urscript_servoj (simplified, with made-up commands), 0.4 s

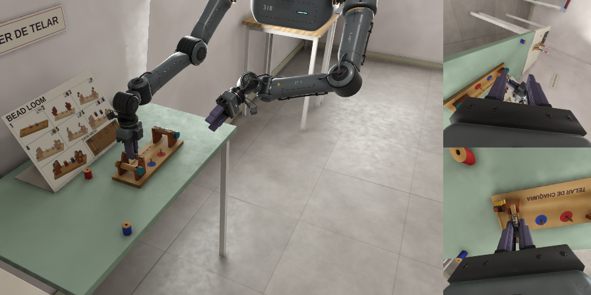R joints 40 9 9 42 -10 -82 -94, 633 -362 95, 2 1 -100, -100 -3 -3, 13. L joints 50 11 -108 96 45 -64 -29, 480 -116 210, 83 -30 -47, 49 0 87, 41. Torso joints 702. Base. Camera 1577 434 952, -75 -35 -57, -43 90 1
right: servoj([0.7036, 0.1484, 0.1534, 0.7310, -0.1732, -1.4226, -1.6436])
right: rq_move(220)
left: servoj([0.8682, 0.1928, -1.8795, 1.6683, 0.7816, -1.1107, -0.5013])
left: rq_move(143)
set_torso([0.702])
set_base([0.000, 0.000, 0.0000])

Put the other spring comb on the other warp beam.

right: servoj([0.7124, 0.1500, 0.1457, 0.6962, -0.1693, -1.3963, -1.6435])
right: rq_move(179)
